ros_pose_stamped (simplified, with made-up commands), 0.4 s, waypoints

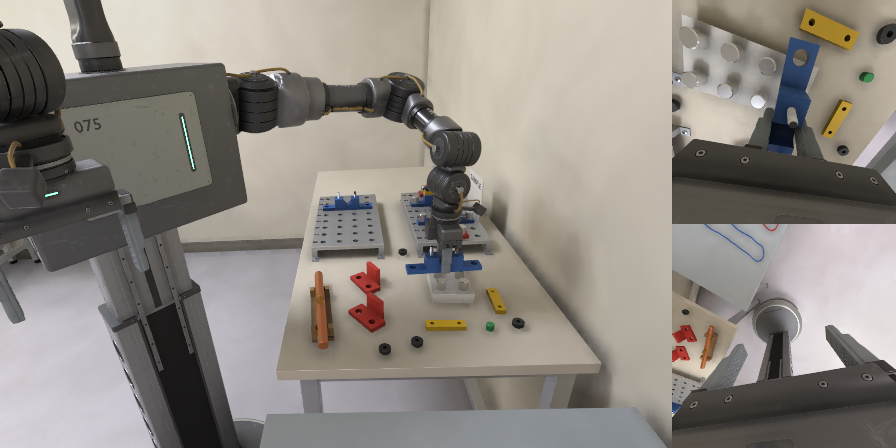R 352 -159 389, 0 0 -100, 0 -100 0, 110. L 377 538 93, 1 1 -100, 73 -68 0, 30. Camera 803 -197 611, -67 61 -43, 69 72 -6
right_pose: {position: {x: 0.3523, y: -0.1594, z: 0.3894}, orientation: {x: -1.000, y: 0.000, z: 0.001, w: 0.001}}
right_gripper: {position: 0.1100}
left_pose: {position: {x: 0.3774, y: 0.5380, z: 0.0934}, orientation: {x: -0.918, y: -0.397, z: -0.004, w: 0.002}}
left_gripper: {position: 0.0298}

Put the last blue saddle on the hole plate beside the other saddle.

right_pose: {position: {x: 0.3519, y: -0.1598, z: 0.3895}, orientation: {x: -1.000, y: 0.001, z: 0.000, w: 0.001}}
left_pose: {position: {x: 0.2242, y: 0.5655, z: 0.0893}, orientation: {x: -0.922, y: -0.388, z: 0.002, w: 0.001}}
left_gripper: {position: 0.0000}
